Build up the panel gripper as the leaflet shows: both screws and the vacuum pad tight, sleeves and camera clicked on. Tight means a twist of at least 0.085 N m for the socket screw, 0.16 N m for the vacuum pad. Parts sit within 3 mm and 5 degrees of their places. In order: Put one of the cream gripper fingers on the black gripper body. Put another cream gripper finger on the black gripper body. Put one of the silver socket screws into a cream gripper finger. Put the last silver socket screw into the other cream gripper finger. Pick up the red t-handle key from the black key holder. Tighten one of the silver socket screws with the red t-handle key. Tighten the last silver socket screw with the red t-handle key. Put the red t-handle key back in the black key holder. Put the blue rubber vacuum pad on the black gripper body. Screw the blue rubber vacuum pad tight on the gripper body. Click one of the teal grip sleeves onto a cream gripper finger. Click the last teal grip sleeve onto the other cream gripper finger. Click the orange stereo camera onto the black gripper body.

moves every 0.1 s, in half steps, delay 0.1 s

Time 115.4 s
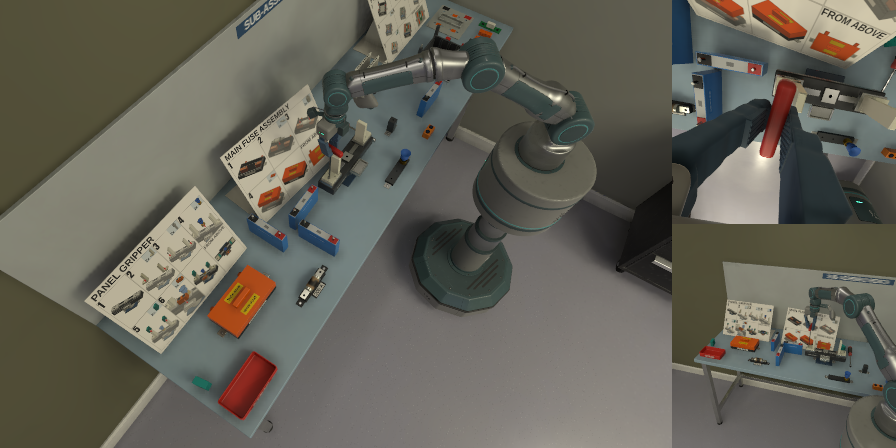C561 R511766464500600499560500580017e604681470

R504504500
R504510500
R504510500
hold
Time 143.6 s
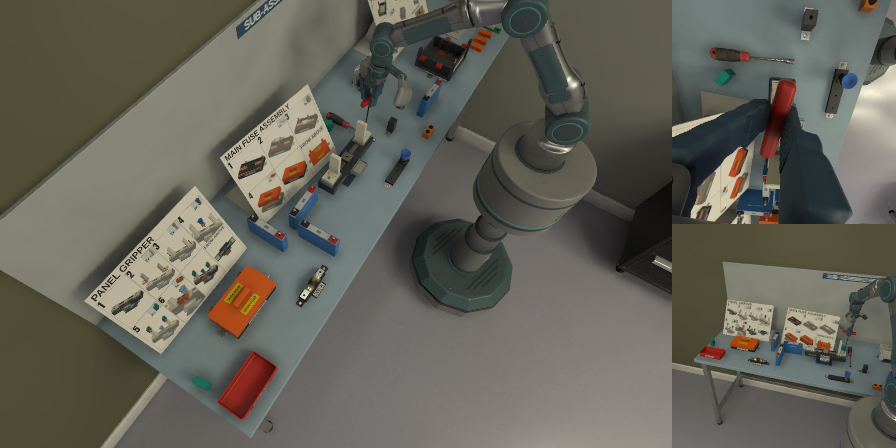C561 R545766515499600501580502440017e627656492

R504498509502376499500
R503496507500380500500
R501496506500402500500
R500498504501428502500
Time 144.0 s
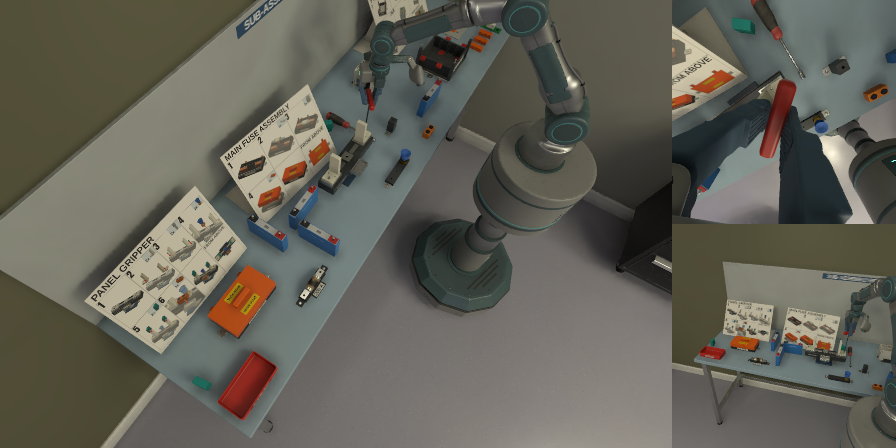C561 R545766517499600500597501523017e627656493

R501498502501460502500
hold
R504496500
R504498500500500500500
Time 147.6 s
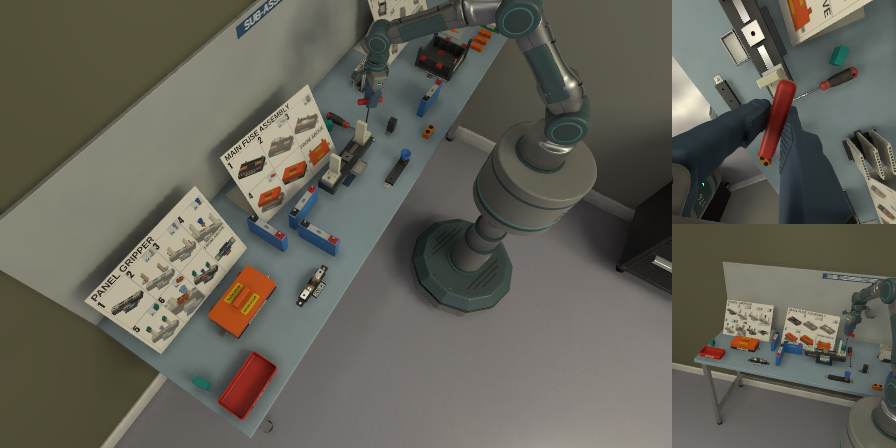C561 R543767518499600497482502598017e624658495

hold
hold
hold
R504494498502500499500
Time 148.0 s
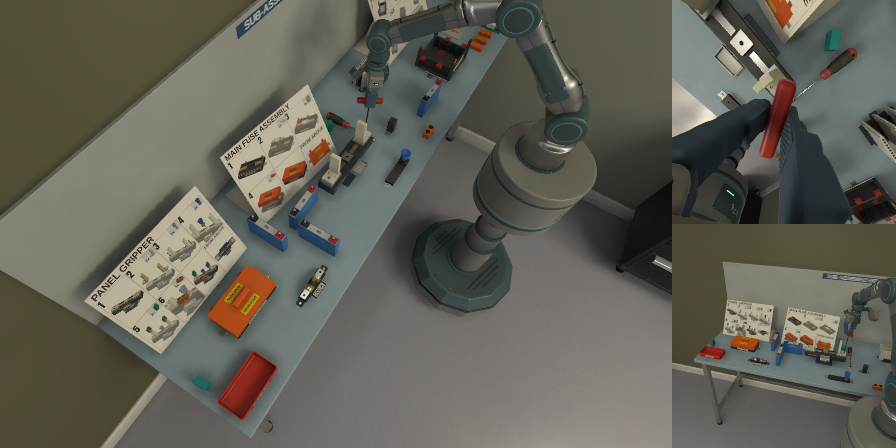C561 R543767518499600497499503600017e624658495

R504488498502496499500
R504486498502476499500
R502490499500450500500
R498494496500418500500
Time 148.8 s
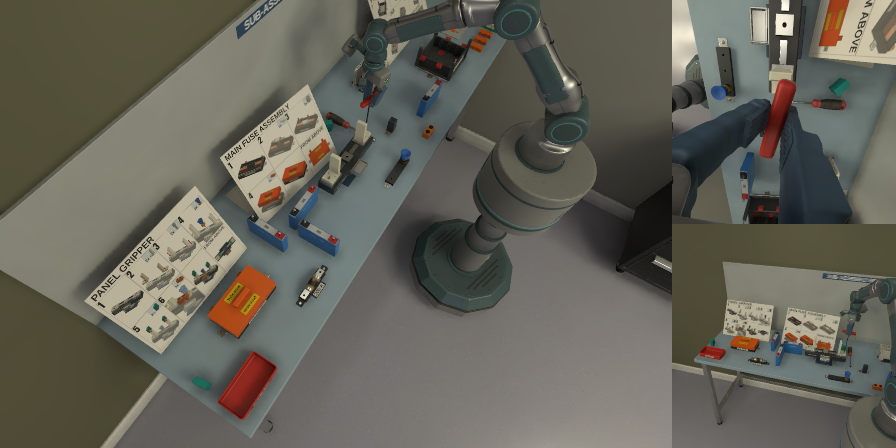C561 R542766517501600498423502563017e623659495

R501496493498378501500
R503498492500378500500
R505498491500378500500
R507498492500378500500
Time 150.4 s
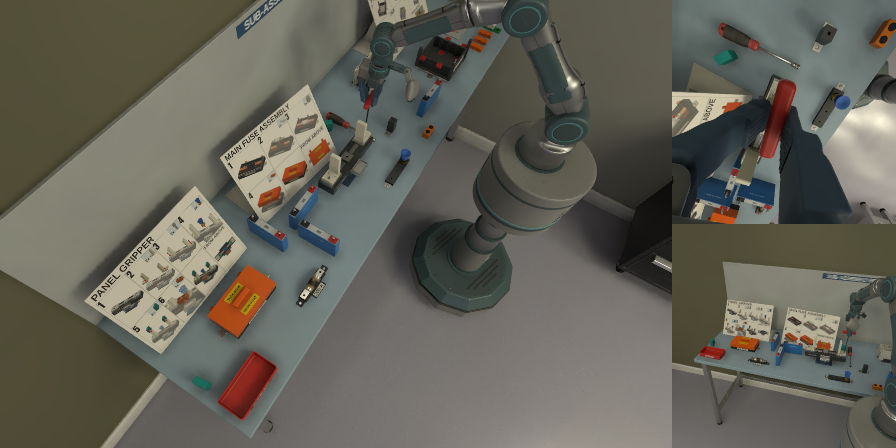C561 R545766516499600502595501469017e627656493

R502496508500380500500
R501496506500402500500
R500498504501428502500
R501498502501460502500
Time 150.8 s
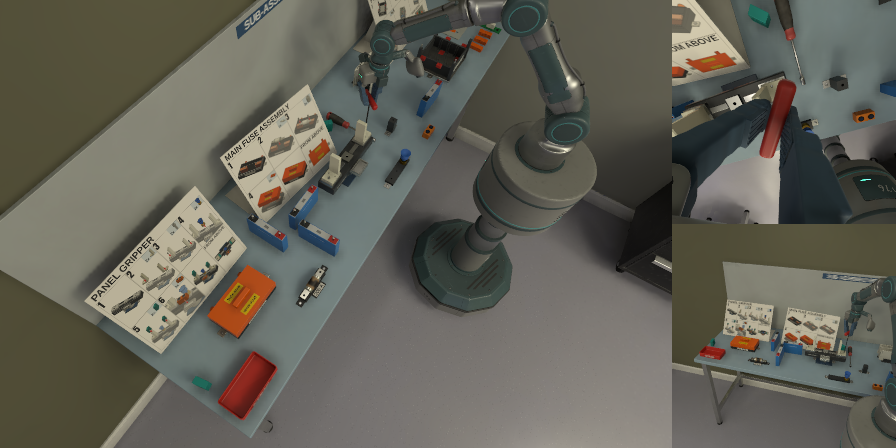C561 R545766517498600500590501544017e627656494

hold
R504496500
R504498500500500500500
R504504500
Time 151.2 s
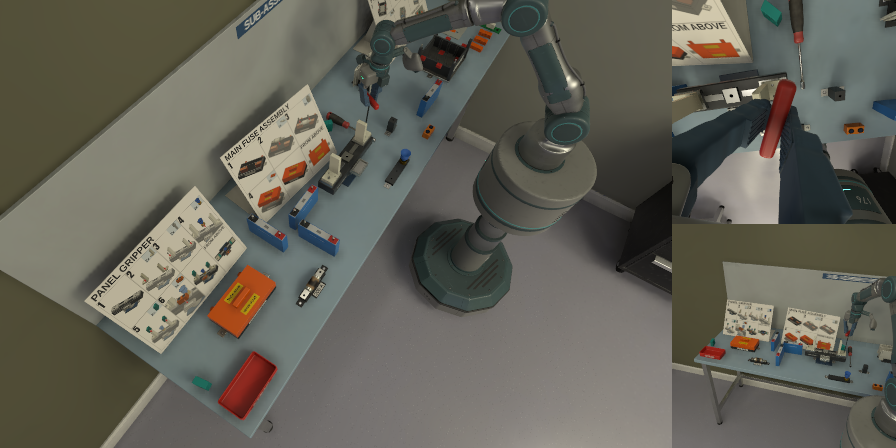C561 R545766517498600500584502554017e627656494

R502508499
R502506499
hold
R504500500
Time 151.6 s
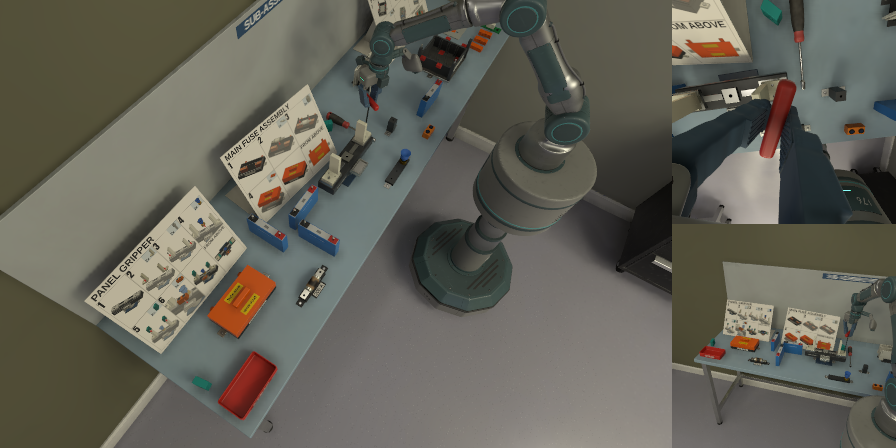C561 R545767517498600500584502555017e626657494

hold
R504500500500504500500
R504500498500524500500
R505502497500550500500
R506502495500584500500
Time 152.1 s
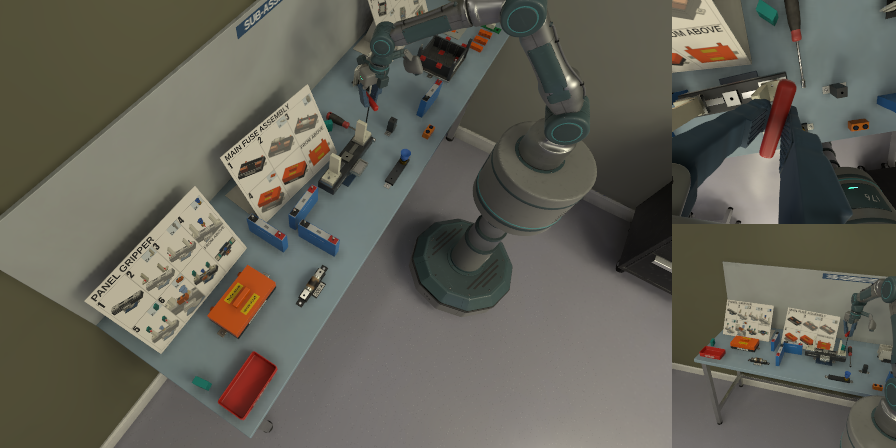C561 R545767517498600500589502545017e626656494

R506502493500608500500
R503502492500622500500
R501502493500624500500
R501502493501624502500
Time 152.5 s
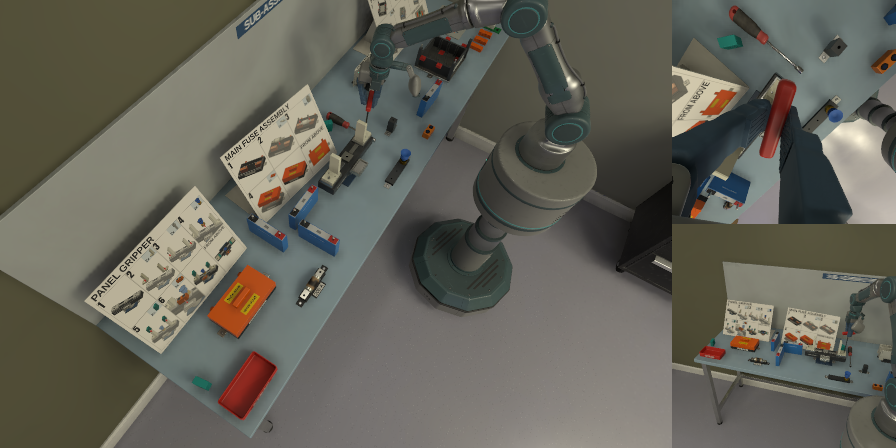C561 R545767516499600501596501471017e626656493

R499502494501618502500
R500502496501592502500
R499502498501562502500
R502502499501546502500
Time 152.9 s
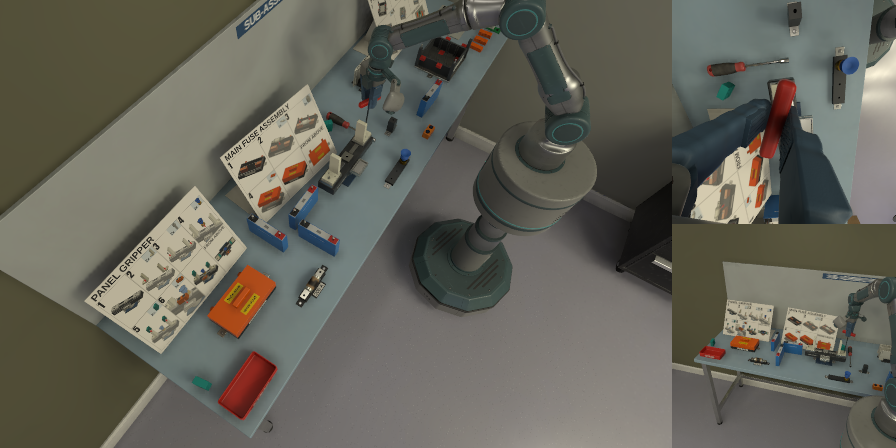C561 R544767514501600502552501415017e625657492

R500502500501542502500
R500502500501542502500
R500502500503546501500
R497502499503574501500
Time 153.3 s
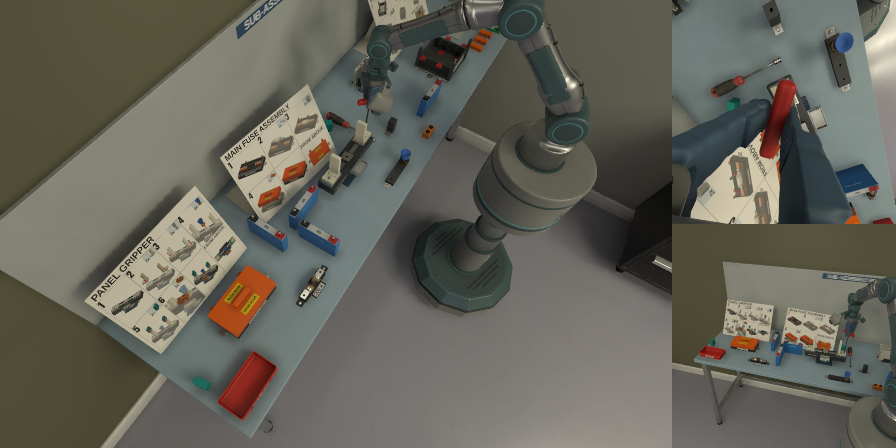C561 R544767514501600501524501403017e624657492

R496502500503604501500
R495502503501622502500
R496502506501624502500
R499502507501624502500
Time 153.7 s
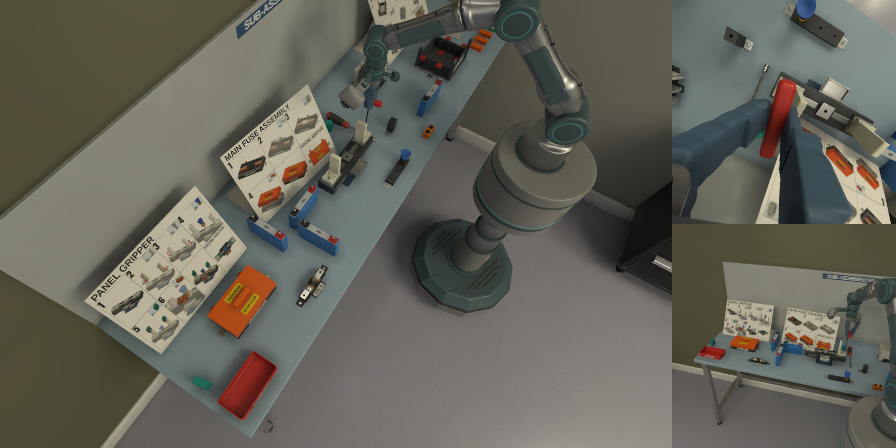C561 R542767514503600500453502412017e623659492

R499502507503624501500
R499502507504624500500
R500502509504624500500
R502502510503624501500
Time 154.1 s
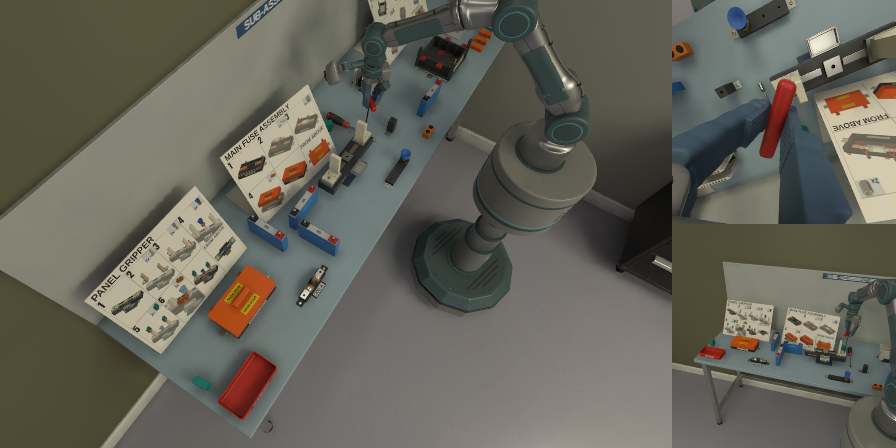C561 R541768515502600498402502479017e622660494

R505502511503624501500
R507502510502624499500
R509502509504624498500
R510502506504624498500
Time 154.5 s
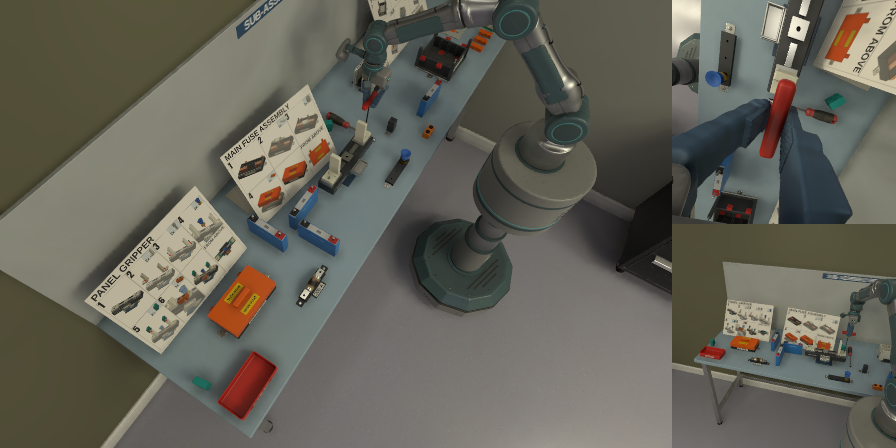C561 R541768517500600497422502562017e623660495

R512502506504620498500
R511502504502600499500
R510502502501574497500
R507502501501542497500
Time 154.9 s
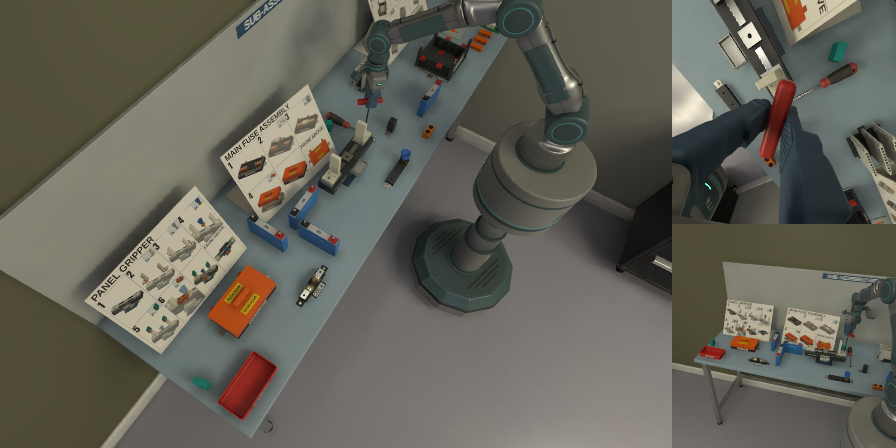C561 R543768518498600498487502599016e624658495

hold
hold
hold
R504494500
R504488500502496499500
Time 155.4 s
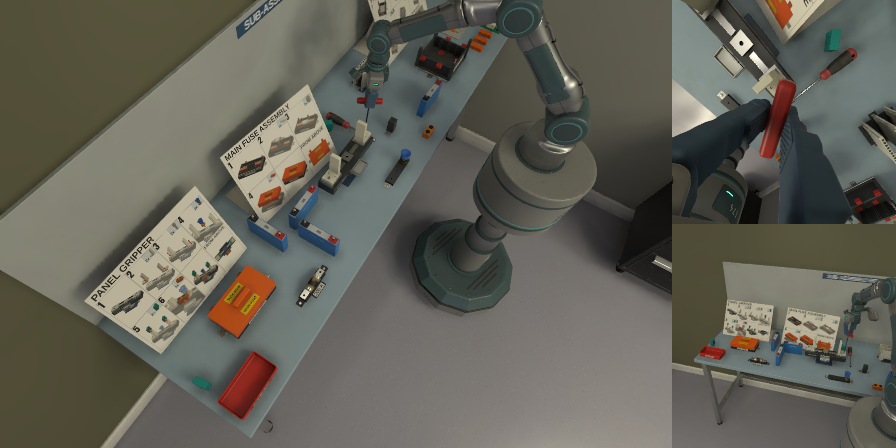C561 R543768518498600498499502600017e624658495

R504486498502476499500
R502490499501450502500
R498494496500416500500
R496496495500392500500
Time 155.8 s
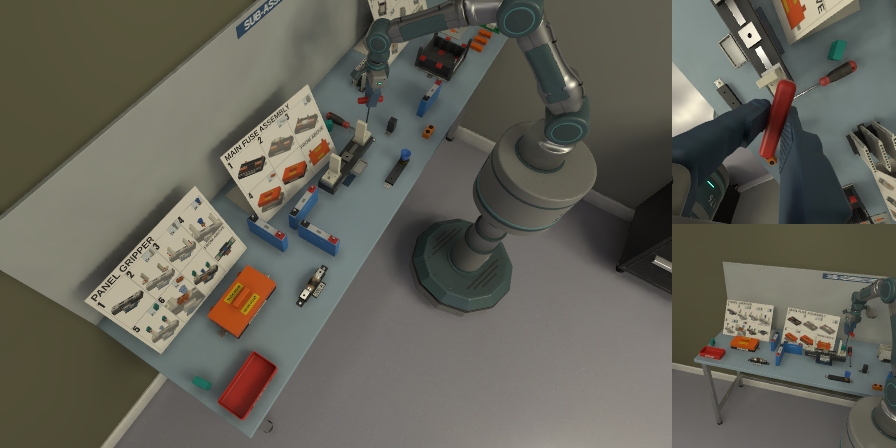C561 R543766518499600498475502597017e625658495

R497496493500380500500
R498496492499378503500
R501496493499378503500
R503496492498378501500
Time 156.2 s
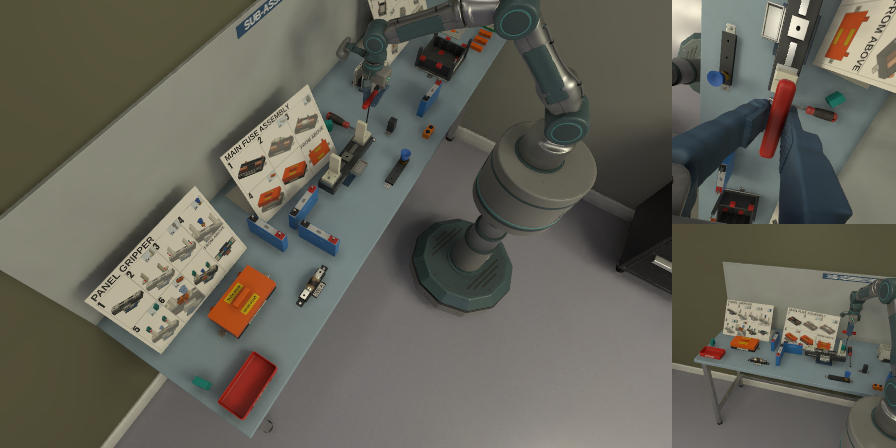C561 R541766517501600498410502544017e623659494

R503498492500378500500
R505498491500378500500
R507498492500378500500
R510496493498376501500
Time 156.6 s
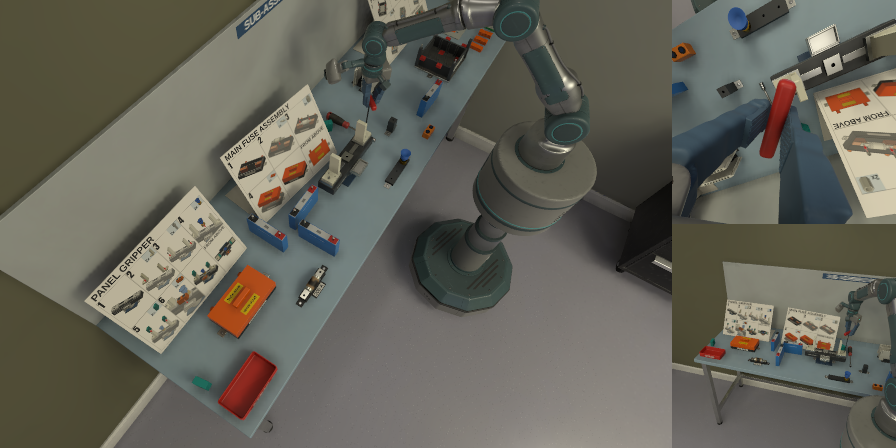C561 R541766515502600500408502460017e623659493

R511496495498376501500
R512496497500378500500
R511498499500378500500
R512498501499378498500
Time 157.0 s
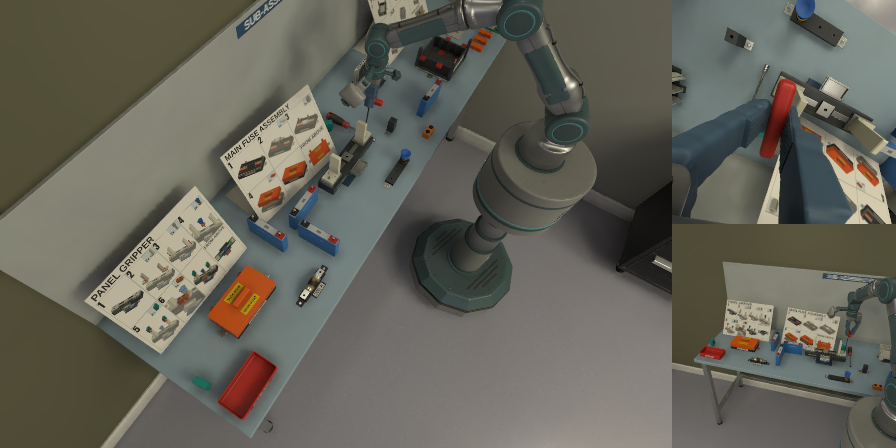C561 R543766514502600501473502404017e624658492

R512496503499376498500
R511496504502376499500
R509496505502378499500
R507496506500378500500
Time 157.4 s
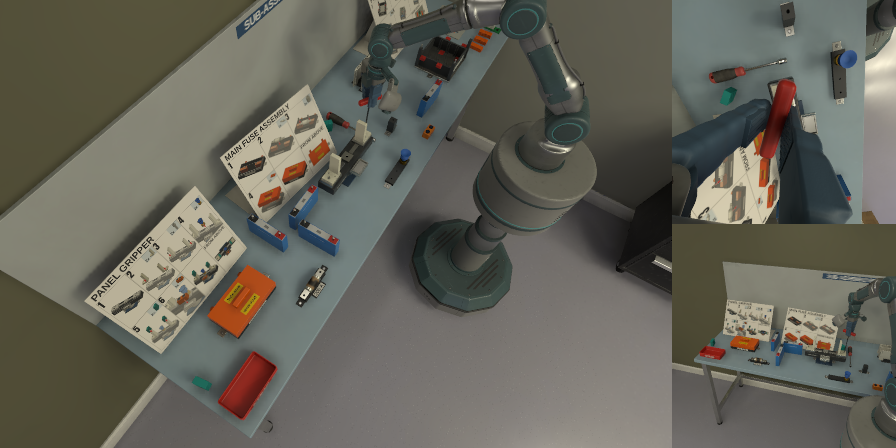C561 R545766515500600502557502418017e625657492

R508498507500378500500
R506498508500376500500
R503498507502376499500
R502496508502380499500
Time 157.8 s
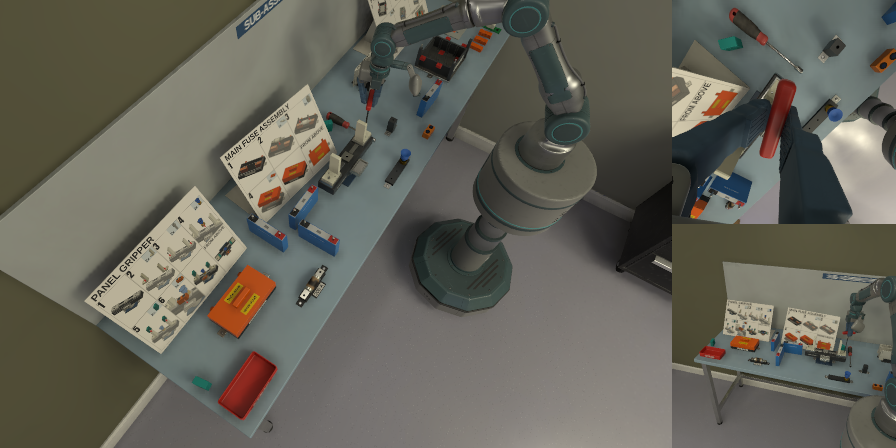C561 R545766516499600501600502492017e627656493

R501498506500402500500
R500496504500428500500
R502498504501462502500
R503496501501486502500
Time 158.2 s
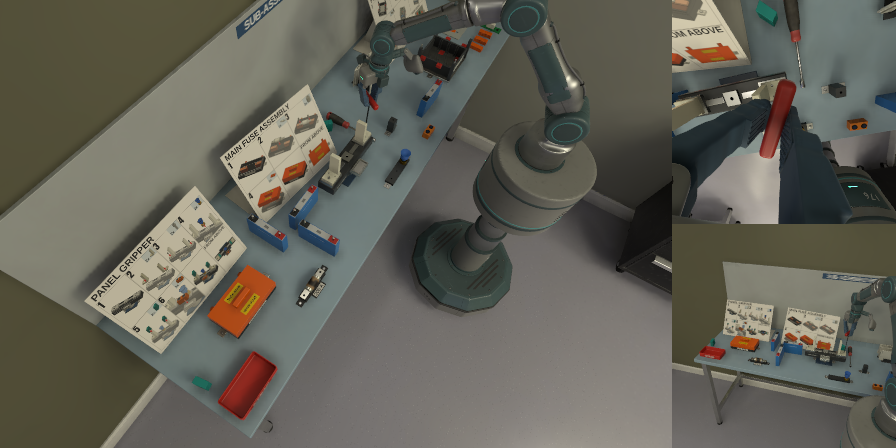C561 R545766517498600501585501553017e626656494

hold
R504498498500498500500
R504504498
R504508500
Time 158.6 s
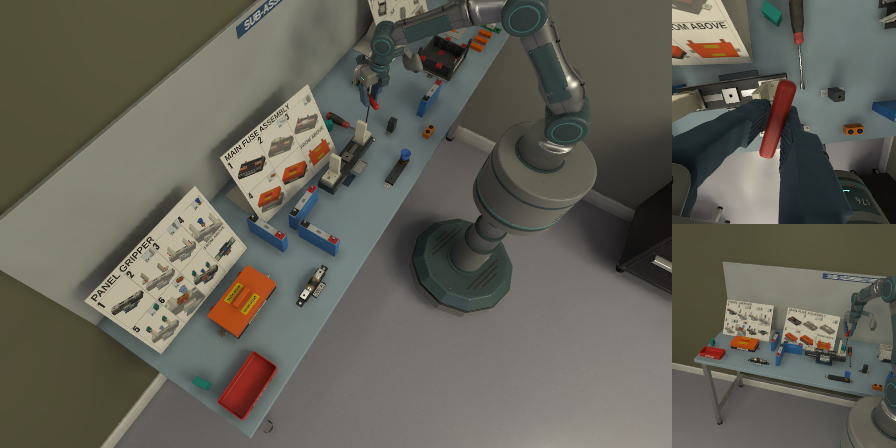C561 R545767517498600501583502556017e627656494

R503506501
hold
hold
R504502498500524500500
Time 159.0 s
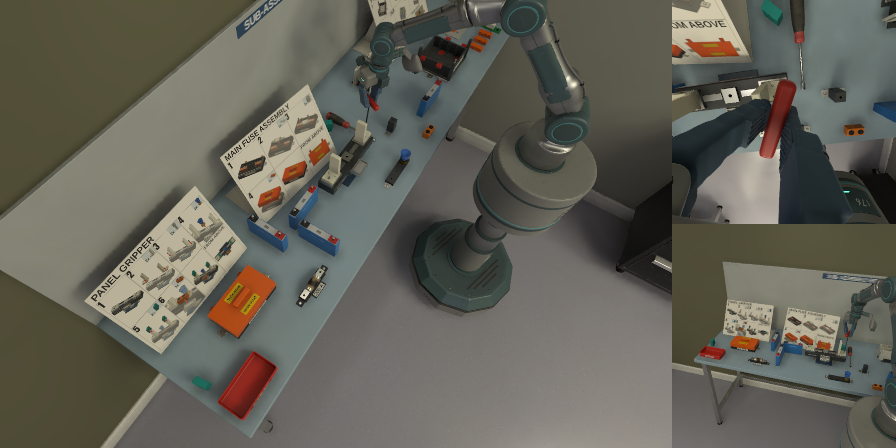C561 R545768517498600500583502556017e626656494

R505502497500552500500
R506502495501582502500
R506502493501604502500
R503502492500618500500
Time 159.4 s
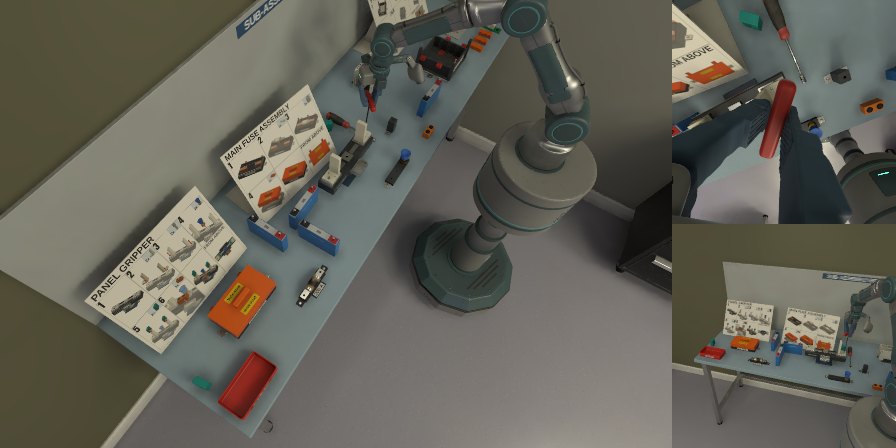C561 R545768516498600501599502517017e626656493

R501502493500620500500
R501502493500620500500
R499502494501620502500
R497502495501620502500
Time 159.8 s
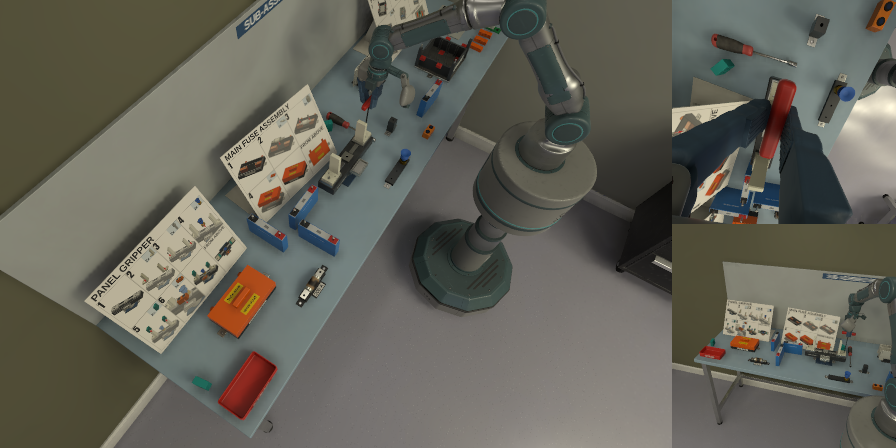C561 R545768515501600502578501437017e625657492

R498502496501616502500
R499502498501598502500
R500502500501574502500
R500502500501556502500
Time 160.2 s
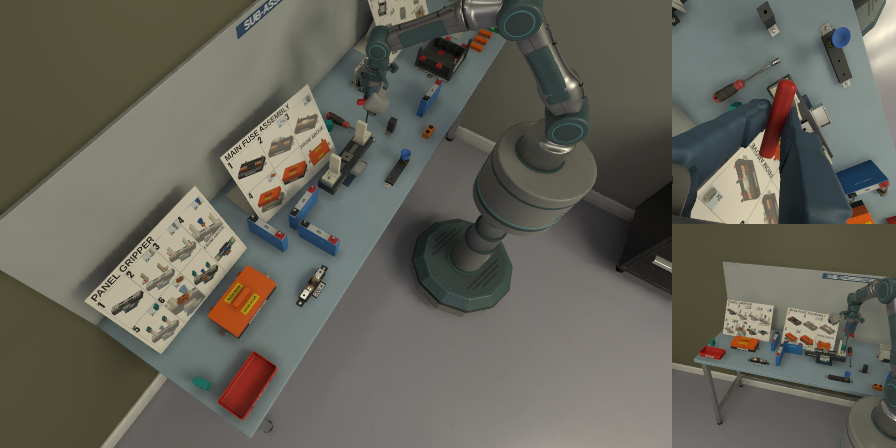C561 R544768514502600501514501401017e624658492

R500502500501546502500
R501502502503542501500
R501502502503540501500
R501502502503540501500
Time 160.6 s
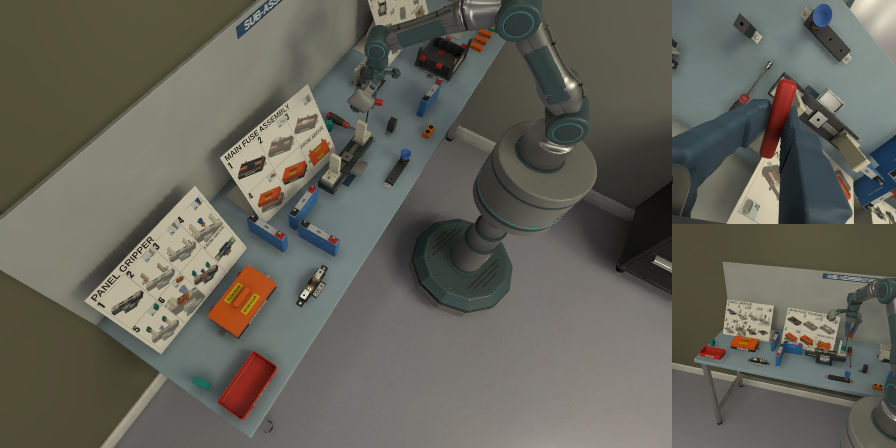C561 R543768514502600501482501402017e623659492

R501502502501540502500
R501502502501542502500
R501502502503542501500
R501502502503540501500
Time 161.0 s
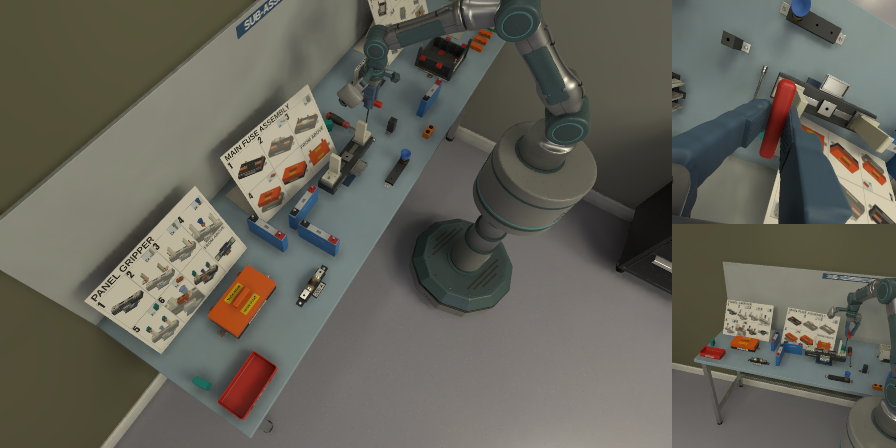C561 R543768514502600500454501411017e623659493

R502502504503540501500
R502502504500540500500
R500502504500540500500
R502502504503542501500
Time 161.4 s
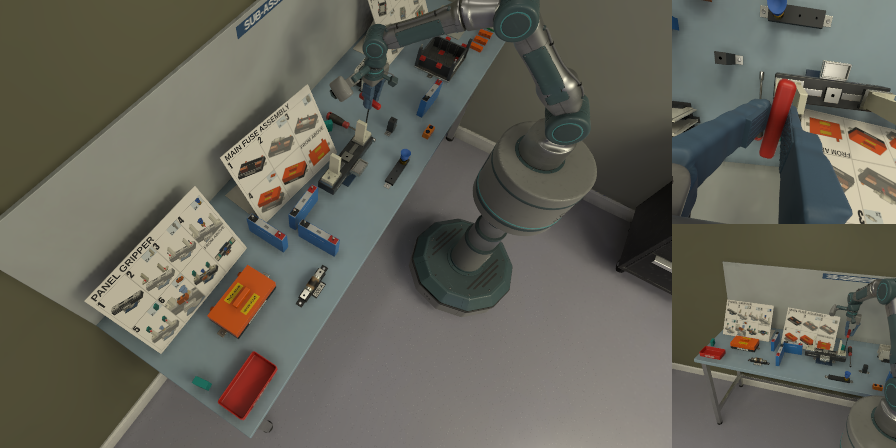C561 R542768514503600499432501427017e622659493

R502502504503542501500
R502502504503540501500
R502502504502540499500
R502502504503540501500
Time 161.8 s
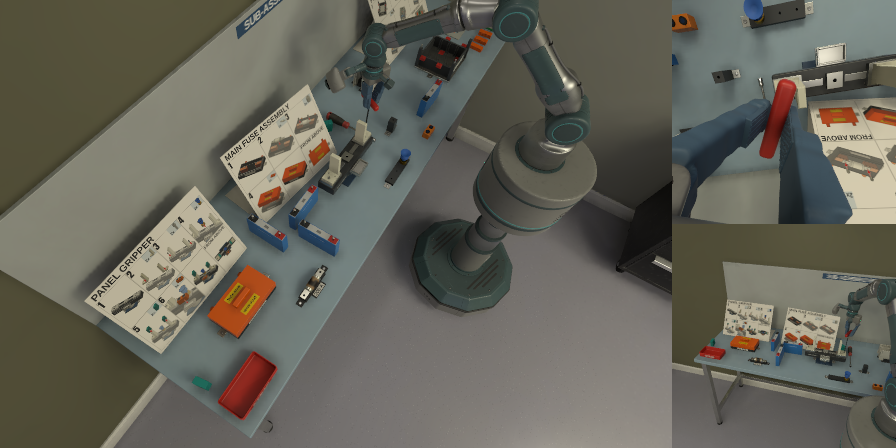C561 R541768515502600498414501450017e622660494

R504502503503540501500
R504502503503540501500
R502502504502542499500
R502502504502542499500
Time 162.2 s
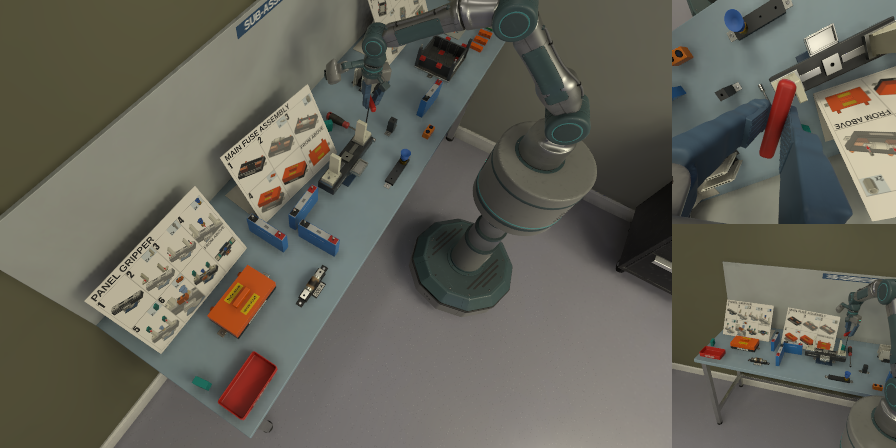C561 R541768515502600498403501476017e622660494

R504502505502542499500
R504502505503540501500
R504502505503540501500
R504496498500488500500
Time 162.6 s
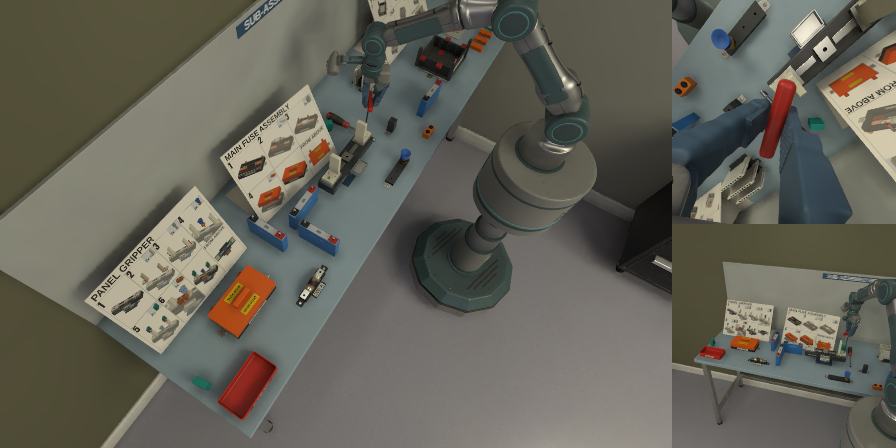C561 R541768516501600497400502504017e622660494

hold
hold
hold
hold
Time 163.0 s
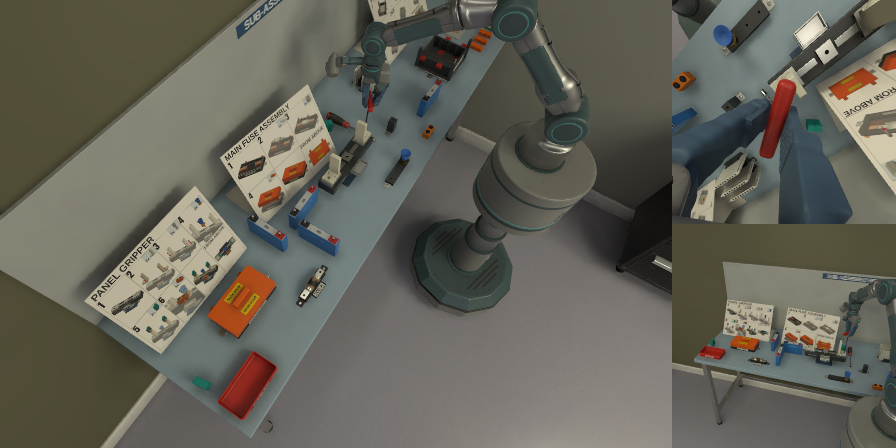C561 R541768516502600498400502495017e622660494

R504496500500512500500
R504498498503524501500
hold
R504496498502506499500
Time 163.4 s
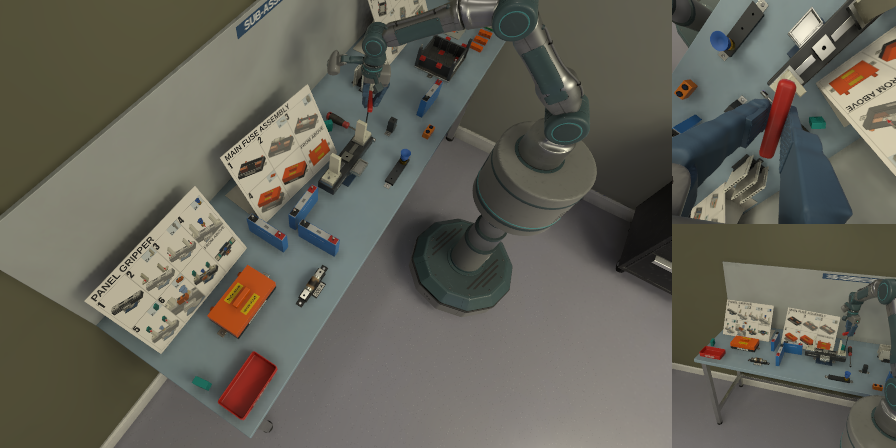C561 R541768515501600498400501506017e622660494

R503496501
hold
R503496501500504500500
R504496500500514500500
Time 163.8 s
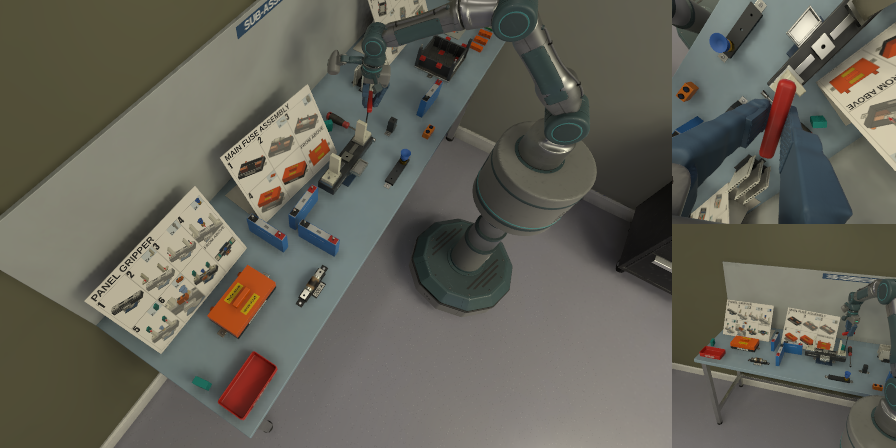C561 R541768515502600498400502506017e622660494

R503496501500522500500
R503496501500518500500
hold
R504496500
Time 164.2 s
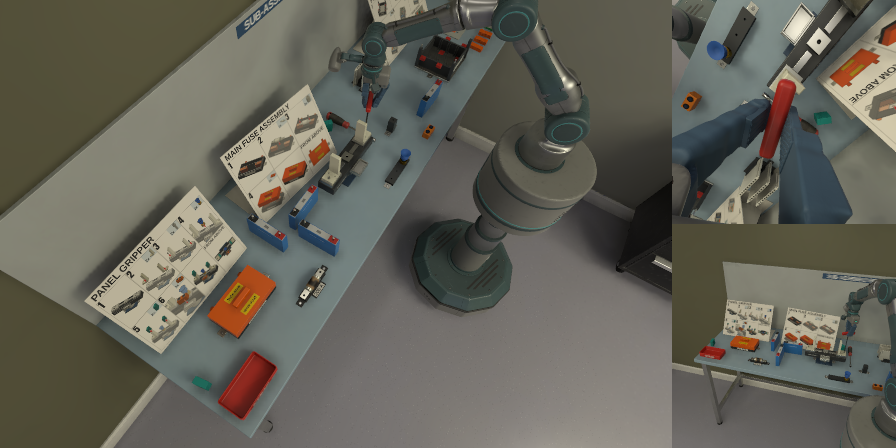C561 R541768516502600498402502517017e622660494

hold
R504496500500500500500
R504496500500486500500
R504496500500470500500
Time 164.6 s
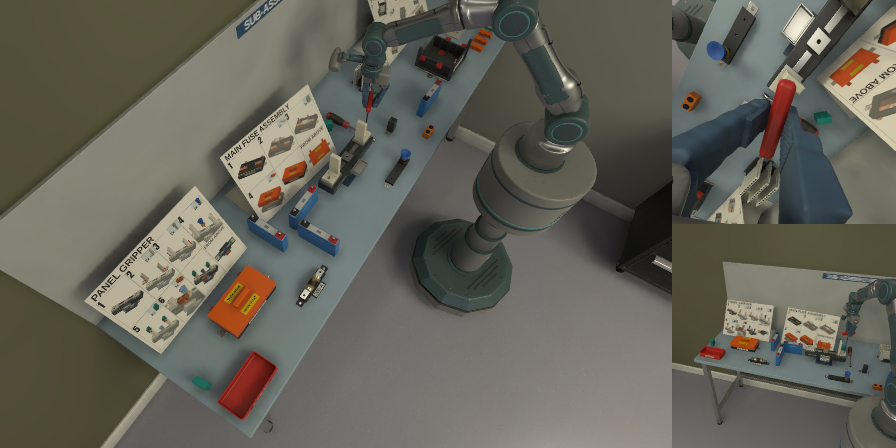C561 R541768516501600498401502516017e622660494

R504492500500474500500
R504488500
R504480500
R508474503
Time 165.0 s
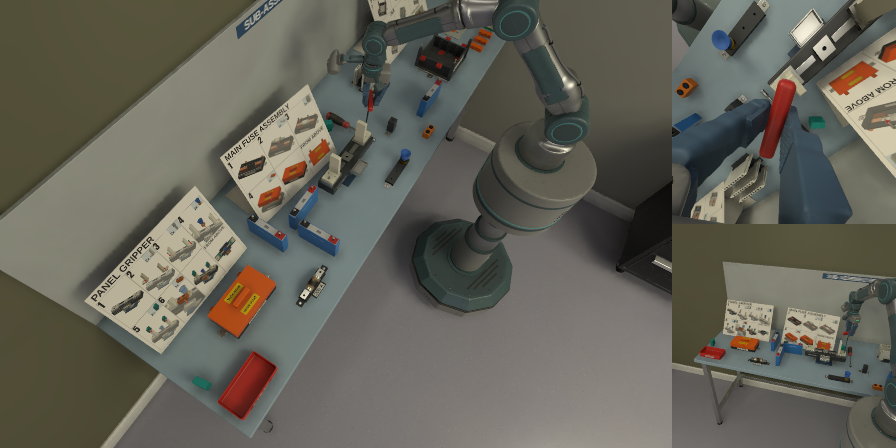C561 R541767516502600498400502503017e623660494

R525460519500508500500
R548456541498516501500
R576474566498530501500
R594504582500542500500
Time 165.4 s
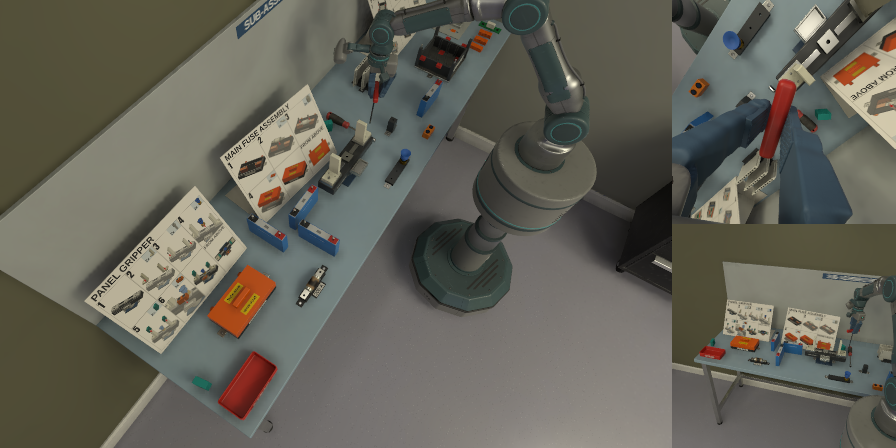C561 R547760521501600498401501510017e628655495

R598532584502548499500
R591546581502548499500
R576558566501542497500
R556560549502532499500
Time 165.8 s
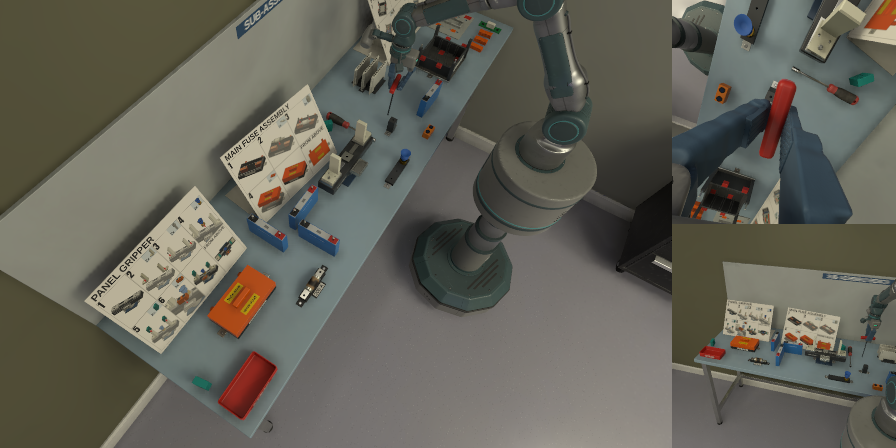C561 R566767538500600497409501542017e637650502

R534550526502518499500
R519532511
R508516503
R503504501500500500500
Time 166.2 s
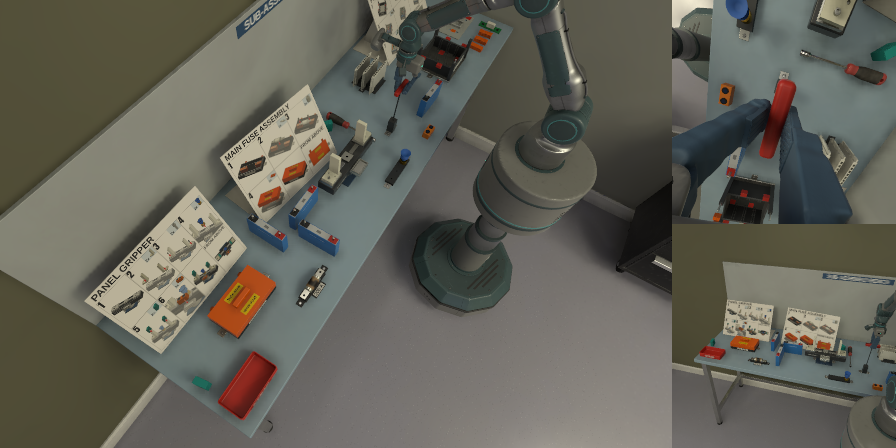C561 R572776543500600498415501552017e637652506

hold
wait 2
R504500498
R503504496
R501506497
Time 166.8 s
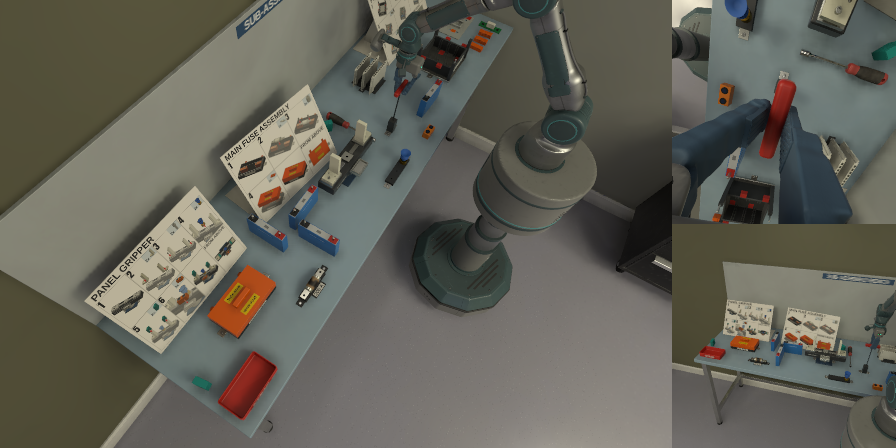C561 R572777543500600498415501552017e636652507

R502506499
R502506499
R504506498
R504506498
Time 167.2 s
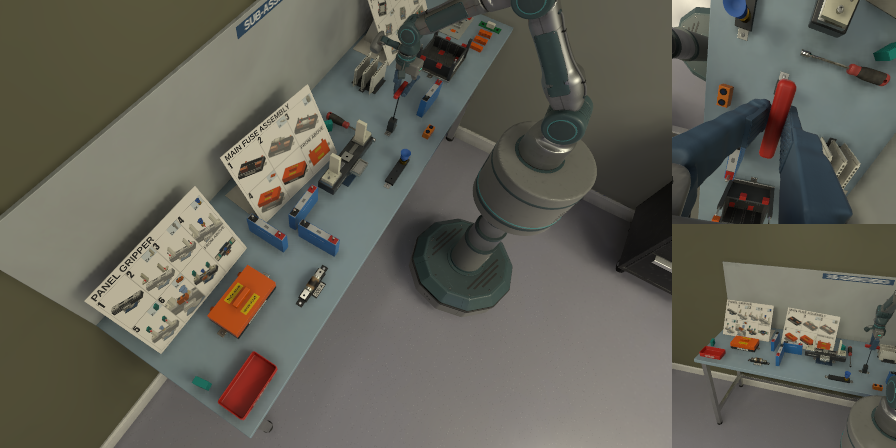C561 R572779542500600498415501552017e636653507

R504504500
R503502501
hold
hold
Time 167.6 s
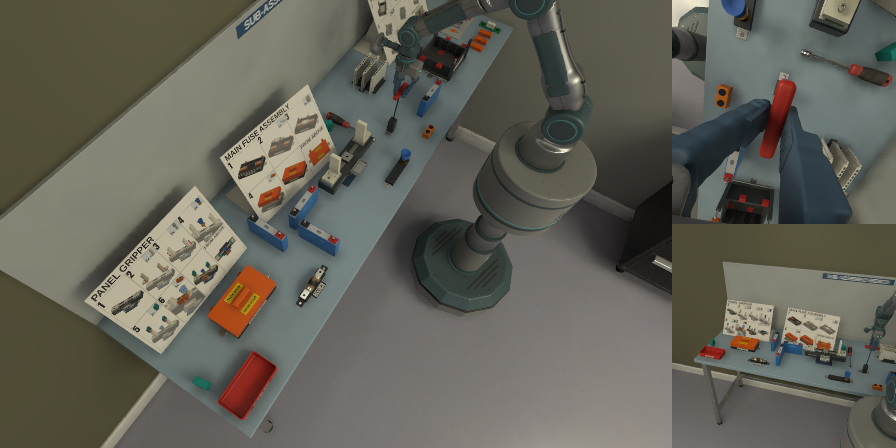C561 R572780542500600498415501552017e635654507

hold
R504506498
R504516498
R504530498
R503540501
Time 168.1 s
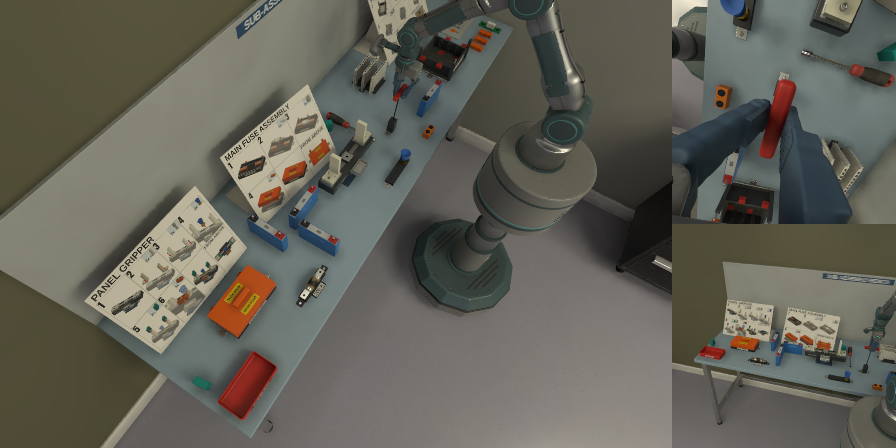C561 R572782542500600498415501552017e634655508

R503544501
R503540501
R504526498
R504514498
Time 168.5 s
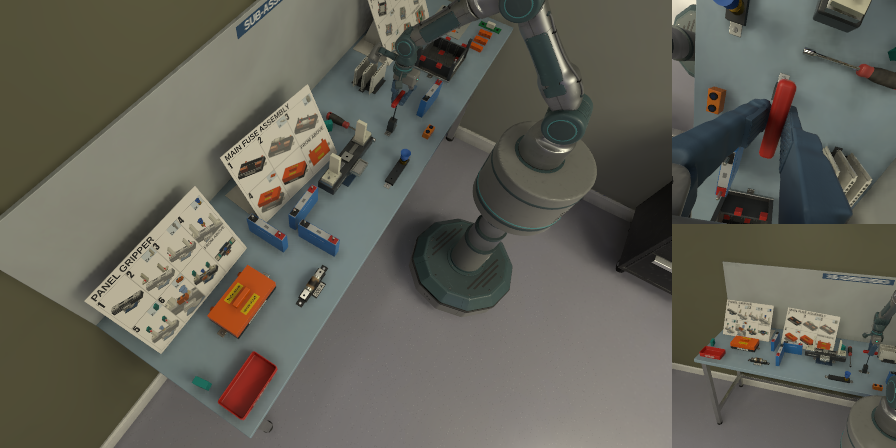C561 R572791542500600497415502552017e630659510

R502504499
R503500501
hold
hold
